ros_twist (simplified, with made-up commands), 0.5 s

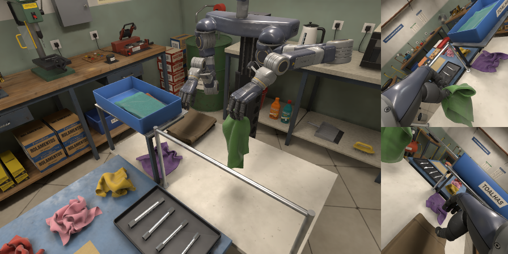R 406 -33 224, 20 7 -98, 93 32 21, 49, tips 15 15 124, 21 79 126, 4 79 126, -13 80 121, -27 82 109. L 492 319 356, 17 -6 -98, -92 34 -18, 0, tips 14 -41 125, 21 -57 126, 5 -57 126, -12 -48 121, -28 -51 109. Base. Camera 1129 740 845, -55 -59 -58, -71 70 -5

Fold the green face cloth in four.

right_twist: {linear: {x: -0.007, y: 0.010, z: 0.016}, angular: {x: 0.02, y: -0.05, z: 0.00}}
right_gripper: {position: 0.038}
right_thumb: {thumb_x: 0.000, thumb_y: 0.012, thumb_z: 0.000}
right_index: {index_x: -0.001, index_y: -0.009, index_z: -0.001}
right_middle: {middle_x: 0.000, middle_y: -0.012, middle_z: 0.000}
right_ring: {ring_x: 0.000, ring_y: -0.010, ring_z: 0.000}
right_little: {little_x: 0.000, little_y: -0.012, little_z: 0.000}
left_twist: {linear: {x: -0.001, y: -0.009, z: 0.002}, angular: {x: 0.00, y: 0.00, z: 0.03}}
left_gripper: {position: 0.000}
left_thumb: {thumb_x: 0.000, thumb_y: 0.000, thumb_z: 0.000}
left_index: {index_x: 0.000, index_y: 0.000, index_z: 0.000}
left_middle: {middle_x: 0.000, middle_y: 0.000, middle_z: 0.000}
left_ring: {ring_x: 0.000, ring_y: 0.000, ring_z: 0.000}
left_little: {little_x: 0.000, little_y: 0.000, little_z: 0.000}
cmd_vel: {linear: {x: 0.000, y: 0.000}, angular: {z: 0.000}}
